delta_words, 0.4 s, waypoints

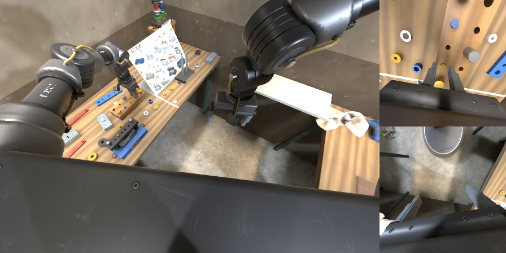R 133 403 245, 0 100 0, -99 0 12, 110. L -354 630 574, 1 100 -1, -85 1 53, 28. Base. Camera 700, 0 88 48, 100 0 0

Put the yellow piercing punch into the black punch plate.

R near 1 L left 1 down 15 away 3 tipaway 0 B500500500
